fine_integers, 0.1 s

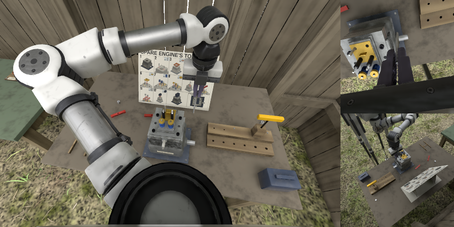R 612 -96 312, 0 -1 -100, -16 -99 1, 5. Base. Head 0 54. Camera 243 0 696, 59 0 -81, 0 -100 0
61160,-9627,31173,31253,-2439,-39,453,0,0,0,1,9439

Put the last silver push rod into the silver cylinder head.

61104,-3984,32885,31291,-2439,-112,416,-5,-21,-1,-2,9439
